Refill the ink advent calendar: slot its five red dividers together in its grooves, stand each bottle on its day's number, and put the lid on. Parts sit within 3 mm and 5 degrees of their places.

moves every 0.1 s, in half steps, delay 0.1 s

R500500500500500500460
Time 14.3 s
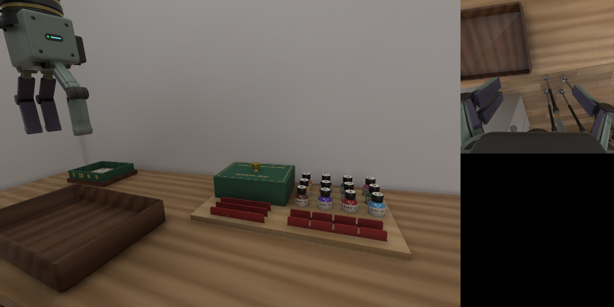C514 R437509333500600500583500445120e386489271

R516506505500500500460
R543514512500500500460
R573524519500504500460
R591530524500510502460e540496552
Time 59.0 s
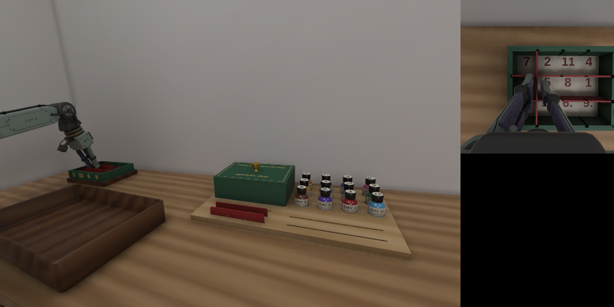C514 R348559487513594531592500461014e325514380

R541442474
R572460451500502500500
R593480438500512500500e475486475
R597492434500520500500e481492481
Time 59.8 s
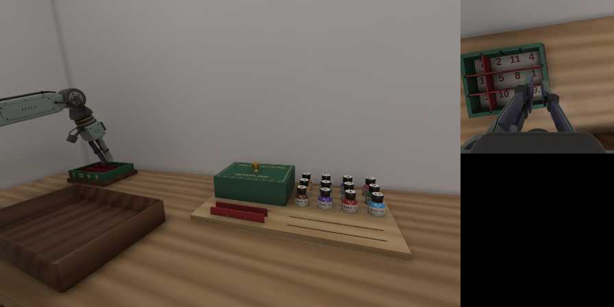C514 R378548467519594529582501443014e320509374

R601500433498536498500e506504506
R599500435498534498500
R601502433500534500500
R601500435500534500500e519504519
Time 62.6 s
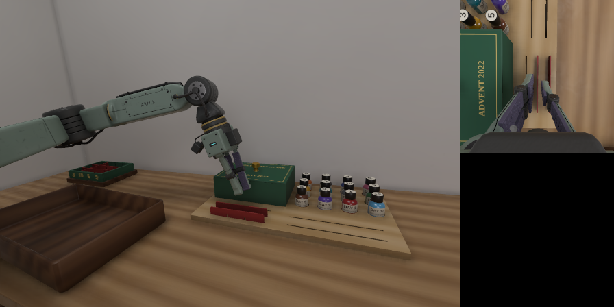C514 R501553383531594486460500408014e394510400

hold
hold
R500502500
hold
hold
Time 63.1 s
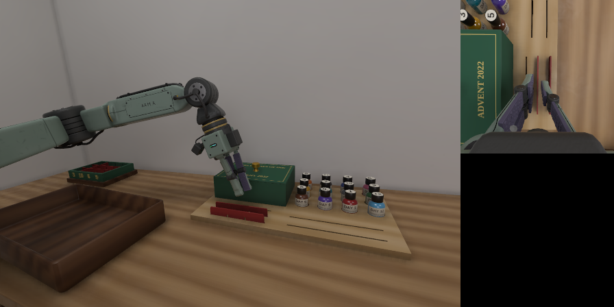C514 R501553383531594486460500408014e393510400

hold
R498518500
R498538500
R498546500e496518502
R500536500
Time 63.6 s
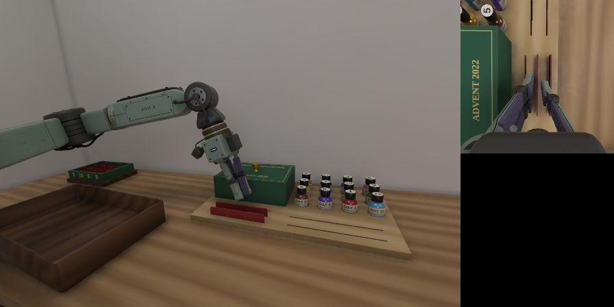C514 R501558383531594486460500408014e393513400

R500522500
R498514500
hold
R500502500
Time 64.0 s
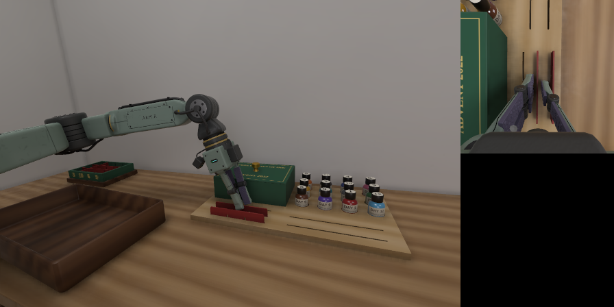C514 R501563383531594486460500408014e392515400

hold
R500500500500502500486
hold
R500500500
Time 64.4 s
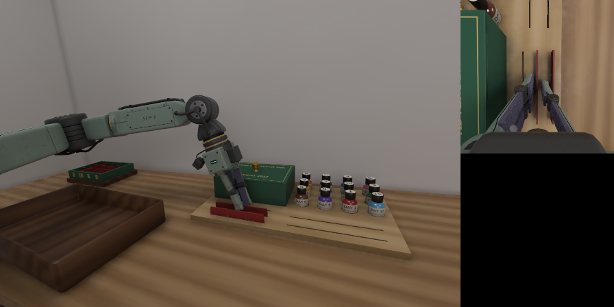C514 R501563383531594486459500409010e392515400

hold
hold
hold
hold
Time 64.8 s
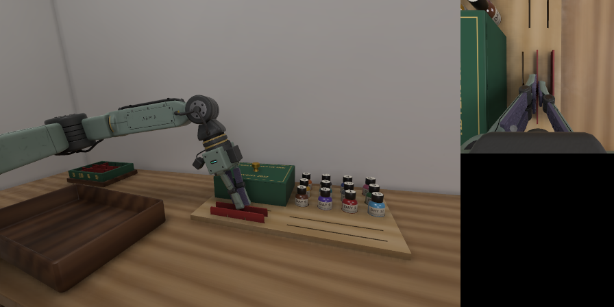C514 R501563383531594486459500409002e393515400

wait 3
R500480500
R496454502
R483426513e488460497
R465414526
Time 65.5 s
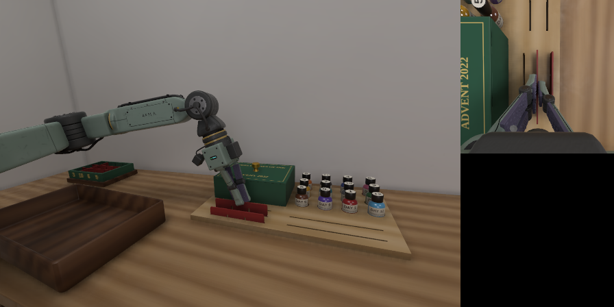C514 R501557383531594486459500409002e392511400

R440424541
R421446552498498500500e430486499
R411466564498486500500e414490496
R405482566500474502500e408494492
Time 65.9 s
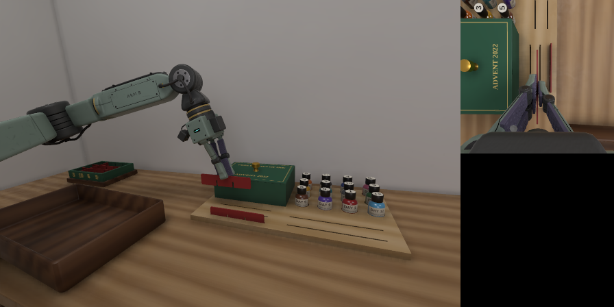C514 R487543392532594487461500408002e378507400

R405494566500468502500e403496485
R405500568500464502500e407500482
R405500568500464500500e413500478
R403500568500464500500e413504474
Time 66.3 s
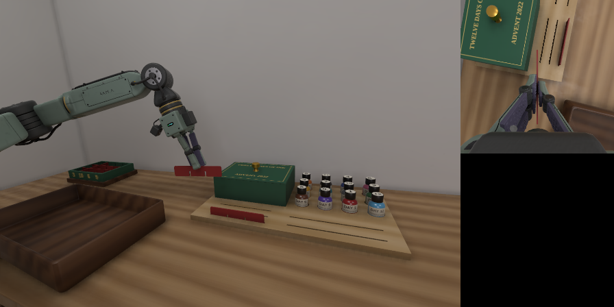C514 R468541406534594494483500401002e358507396

R403500568500464500500e419500470
R403500568500464502500e427500469
R403500568500464502500e433496467
R405500566500464502500e439500467
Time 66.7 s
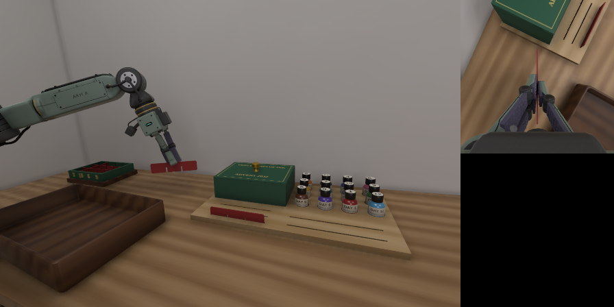C514 R448541420534594503509500400002e342507390

R403500568500462500500e442500465
R403500568500464500500e449500468
R405500568500464502500e453498468
R403500570500462502500e459498470
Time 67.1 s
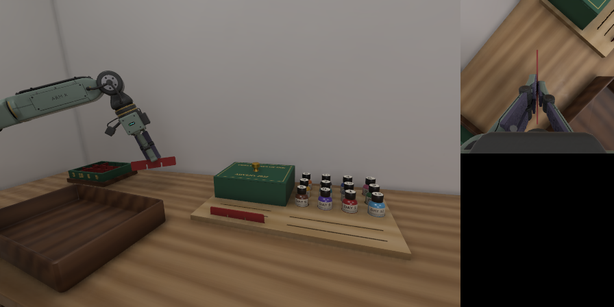C514 R428541434533594512534500406002e331507383

R403500568500462500500e465498472
R403500568500464500500e469500475
R401502567502464502500e473500477
R403502568502464502500e479498481
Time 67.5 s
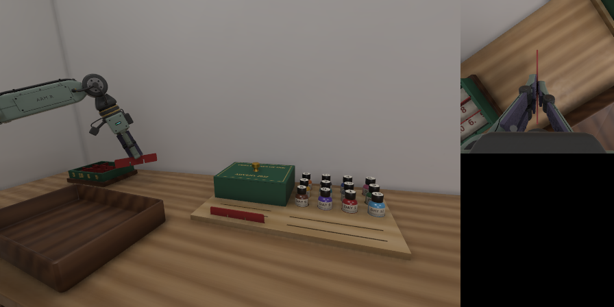C514 R408541448529594519558499418002e325507378

R403500566500464500500e485496485
R403498568500464500500e490494490
R403500568502462502500e494490492
R405500566502464502500e498492496
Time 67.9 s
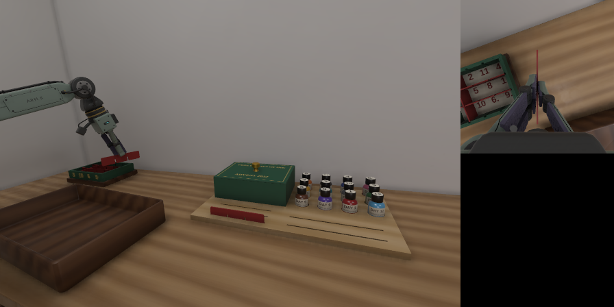C514 R387541462522594526577499436002e322506376

R405500566502464502500e504494502
R403502568500464500500e510498508
R415514560500476500500e512504511
R423526552502486502500
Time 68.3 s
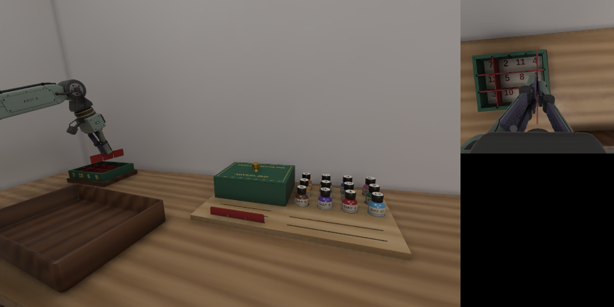C514 R368541476515594530590499457002e324506377

R448534538
R473534521
R492526508
R498516502500500500500
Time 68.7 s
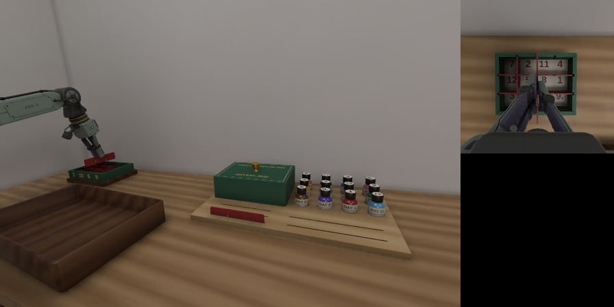C514 R358548482513594531592500461002e325509378

R500508500
R500506500
hold
hold
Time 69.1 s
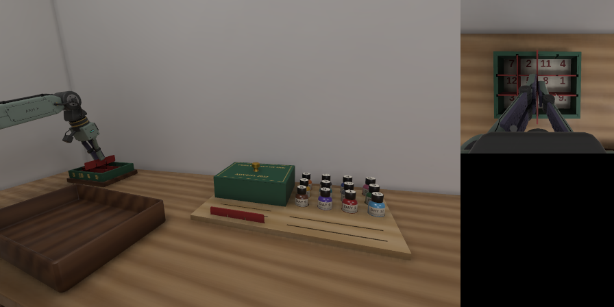C514 R358550483513594531592500461002e325510378

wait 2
R500504500
R500508500
R500510500
R500512500
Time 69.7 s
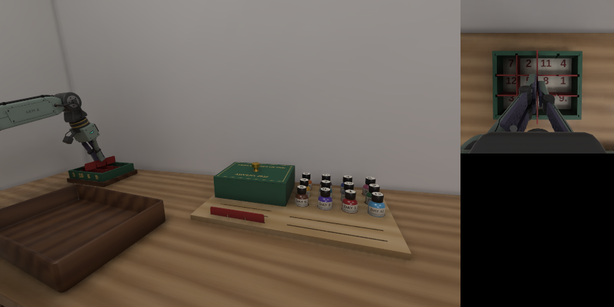C514 R358551483513594531592500461002e324511378

R500512500
R500512500
R500512500
R500512498
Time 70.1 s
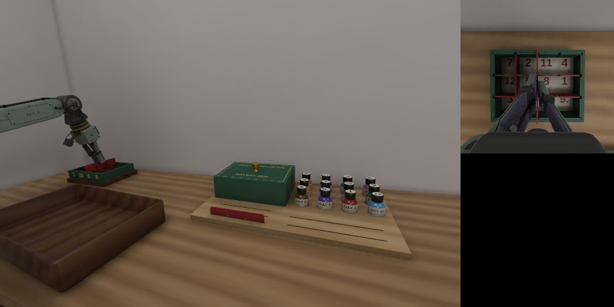C514 R358554483513594531592500460002e324512378

R500512500
R500512500
R502512500e498502498
R502512500e498502498
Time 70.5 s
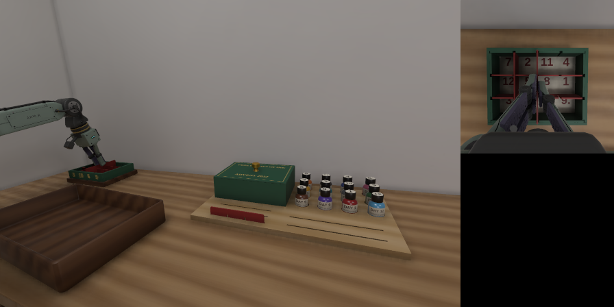C514 R358556482513594531592500460002e324514378

R500512500e498502498
R500514500
R500510500
R500506500
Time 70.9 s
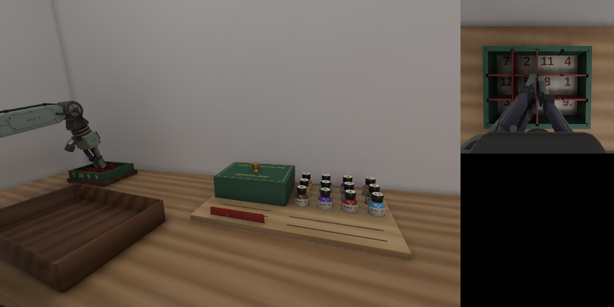C514 R358559482513594531592500461002e323514378

hold
hold
hold
R500500500500500500510
R500500500500500500508
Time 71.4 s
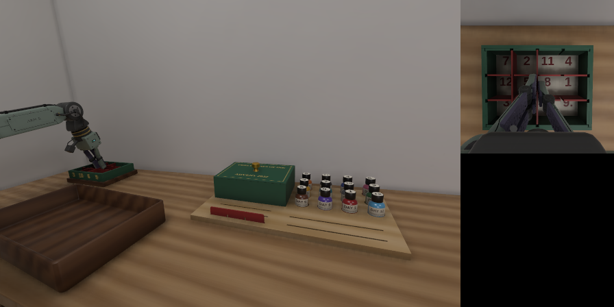C514 R358559482513594531592500461002e323515378

hold
hold
hold
hold
R506476496
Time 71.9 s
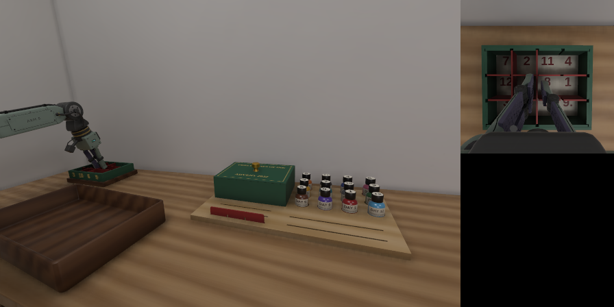C514 R358559482513594531592500460014e323515378

R517454487
R548454466e492472490
R575474443500502500500e485480483
R591492432500514500500e481490479
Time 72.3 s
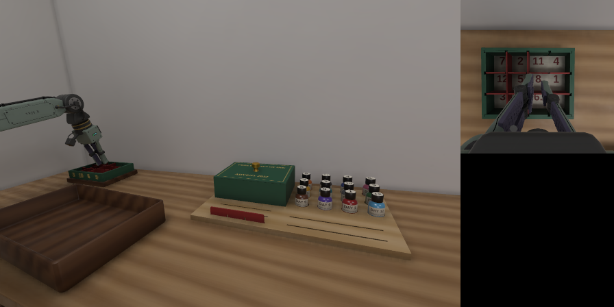C514 R367551476514594531592500460014e322510376

R593498430500526500500e488500489
R595500428498532500500e492502492
R595500428498534498500e498502498
R597500428498536498500
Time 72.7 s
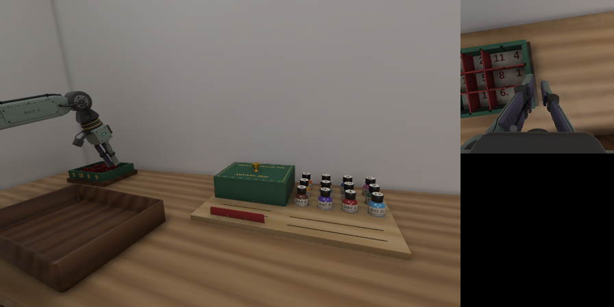C514 R386551461519594528582500442014e320510374

R593498430500536500500
R595500428500536500500e511504513
R595500428498536500500e517500517
R593500430498536500500e521504521
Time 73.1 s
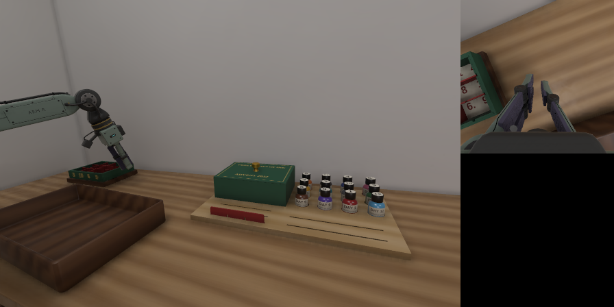C514 R406551446526594523565501424014e322511376

R595502430498536498500e527506525
R593502430498536498500e529502525
R593500428498536500500e537498530
R595498428500536500500e544498534
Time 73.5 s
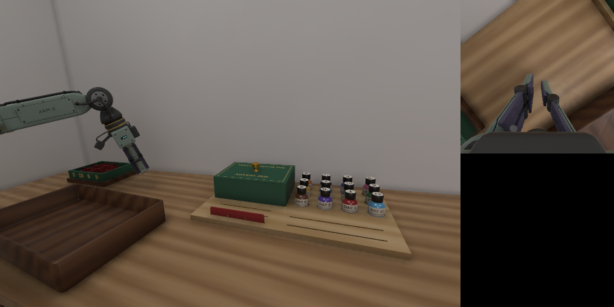C514 R425551432530594515543500410014e328511381

R595500428500536500500e544502534
R595500428500536498500e554502537
R593500430498534498500e560502537
R595500428498536500500e564500537
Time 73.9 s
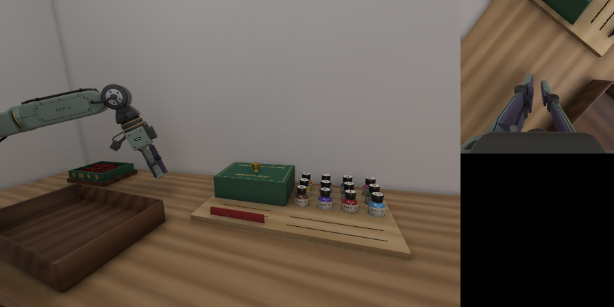C514 R445551417533594507519500402014e339511389

R593500428500536500500e570498535
R593500428500536500500e577496534
R591500430500534498500e581498530
R593500430500534498500e587500528
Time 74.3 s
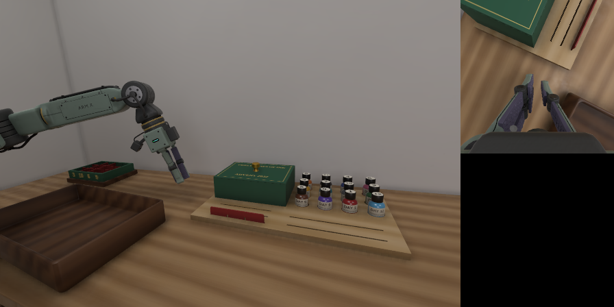C514 R464551402534594498494500400014e355510396

R593500430500534498500e591500524
R593500428500536500500e597500521
R593502428500536500500e603500515
R589504434500528498500e598500509
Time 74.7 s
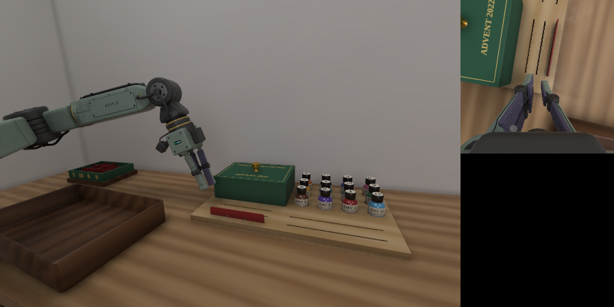C514 R483551387532594490469500405014e375510400

R581504440500522498500e586502504
R558504455e560504501
R539504470e542498498
R521504485
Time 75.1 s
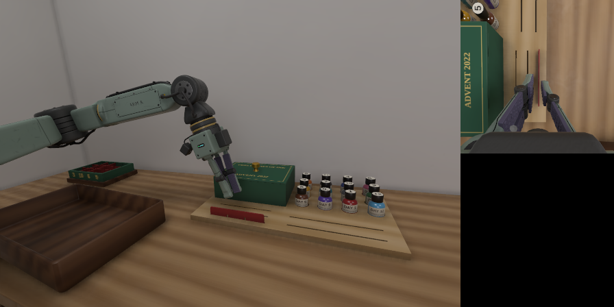C514 R497552377531594487460500409014e390509400

R512504493
R506504496
R502504498498502500500
hold
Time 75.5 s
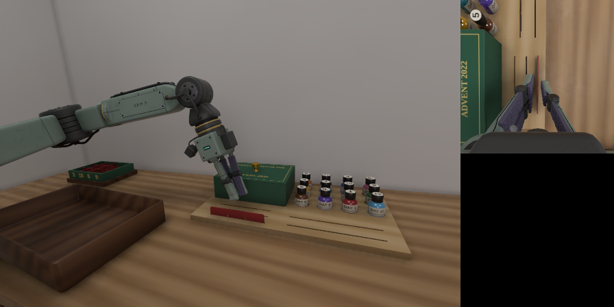C514 R498553376531594486459500409014e391510400

R500500500500500500500
hold
hold
hold
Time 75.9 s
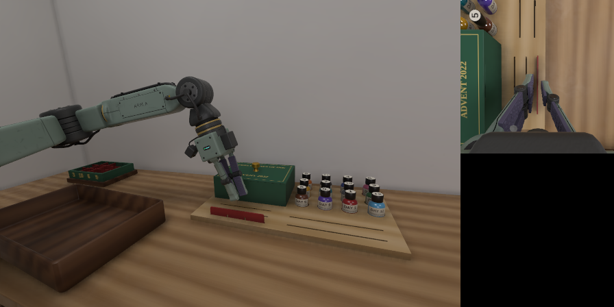C514 R498553376531594486459500409014e391510400

R498520500
R496538500
R496546500
R498538502
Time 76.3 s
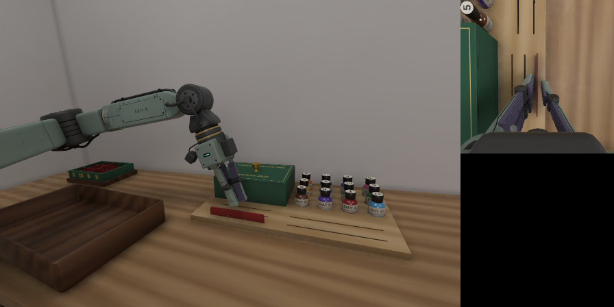C514 R498559376531594486459500409014e391513401

R500526500e494508502
R500512500
R500504500
hold
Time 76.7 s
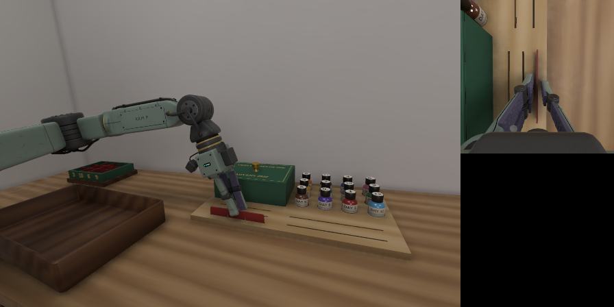C514 R498563376531594486459500409014e390514401

R500500500500500500486
R500500500
hold
hold
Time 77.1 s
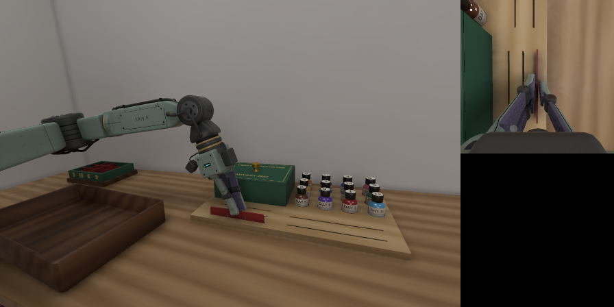C514 R498563376531594486459500409003e390514401

hold
hold
hold
hold
R500478500
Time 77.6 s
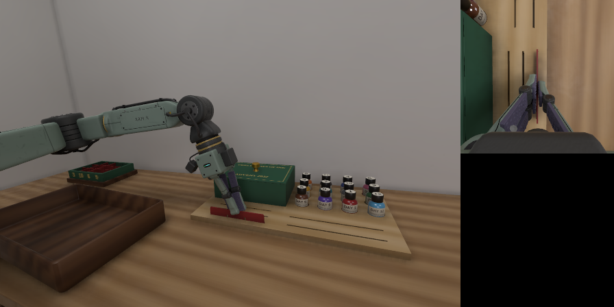C514 R498563376531594486459500409002e390514401

R496454504
R479430515
R458420532e464462496
R438430549e436472497
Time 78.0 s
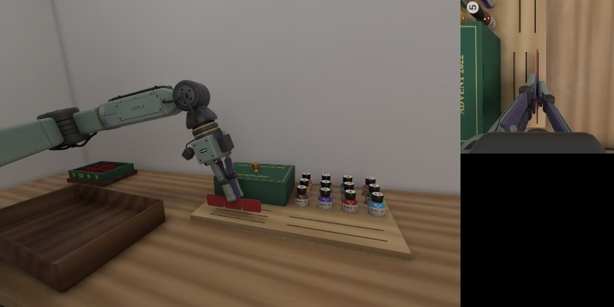C514 R494550379531594487459500409002e386509400

R421448560500498500500e422488496
R413466570500486500500e410492492
R411480570498472502500e410494488
R408488574498462502500e405494482
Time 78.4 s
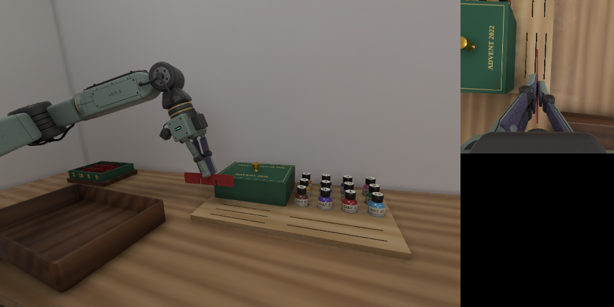C514 R477542393533594489468500405002e369507399

R406492576500460500500e407498478
R406498574500460500500e413502474
R408500574500460502500e417498470
R406502574500460502500e425498468
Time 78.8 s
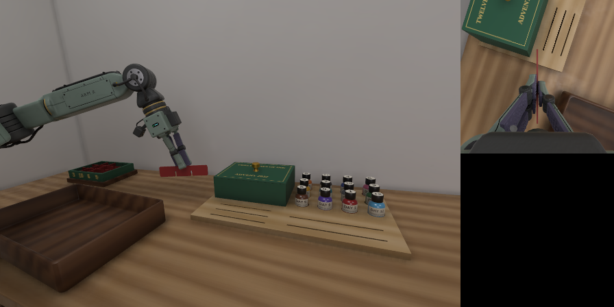C514 R457541408535594499497500400002e350507394

R409500572500462502500e429498467
R406500574500462500500e434500465
R408500574500462500500
R406502574500460502500
